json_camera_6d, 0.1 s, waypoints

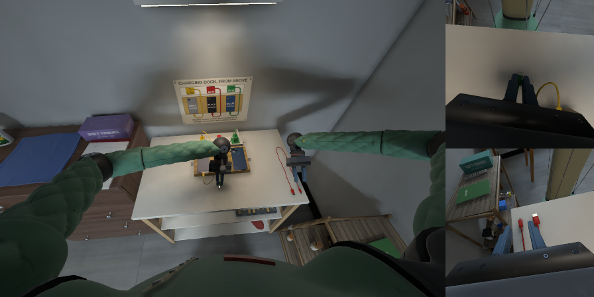R 407 164 848, 9 99 -8, -99 8 -7, 34. L -16 181 848, -5 92 38, -99 -8 7, 11. Base. Head -6 50. Camera 1610, 0 -64 -77
{"right": {"position": [0.407, 0.164, 0.848], "rotation": [0.060, -0.081, -0.995, -0.994, 0.082, -0.067], "gripper": 0.034}, "left": {"position": [-0.016, 0.181, 0.848], "rotation": [-0.091, 0.377, -0.922, -0.995, -0.079, 0.066], "gripper": 0.011}, "base": [0.000, 0.000, 0.000], "head": [-0.105, 0.872]}

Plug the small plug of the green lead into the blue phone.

{"right": {"position": [0.407, 0.164, 0.848], "rotation": [0.059, -0.080, -0.995, -0.995, 0.075, -0.065], "gripper": 0.034}, "left": {"position": [-0.010, 0.169, 0.838], "rotation": [0.218, 0.359, -0.908, -0.969, 0.189, -0.158], "gripper": 0.002}, "base": [0.000, 0.000, 0.000], "head": [-0.100, 0.858]}
